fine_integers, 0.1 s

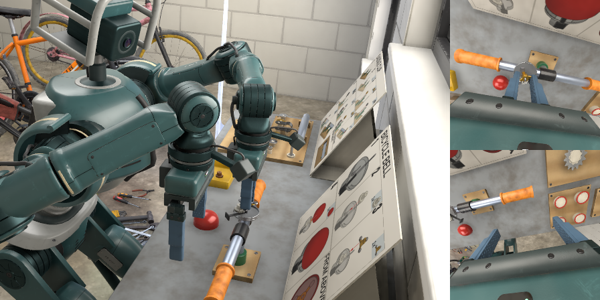R 355 -369 184, 0 0 -100, 0 -100 0, 110. L 412 -143 123, 1 0 -100, -1 -100 0, 22. Base. Camera 537 -1032 656, -18 88 -43, 97 23 6
35507,-36850,18395,-31382,40,13,11000,41224,-14289,12300,31373,-199,163,2244,0,0,0

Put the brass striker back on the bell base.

35498,-36855,18395,-31385,36,28,11000,41223,-14296,12392,31377,-214,157,2745,-15,8,0
